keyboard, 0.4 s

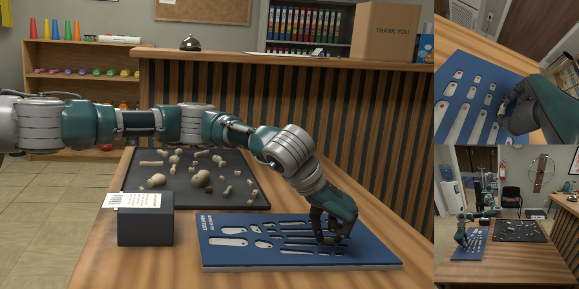R 243 376 751, 1 98 21, 100 0 -4, 9, tips 15 31 125, 16 66 125, 7 45 66, -10 42 59, -22 40 54. Base. Camera 413, 1 26 97, 100 -6 0

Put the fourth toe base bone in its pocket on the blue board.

> a1 f5 z3 thumb -2 -8 1 index -1 7 1
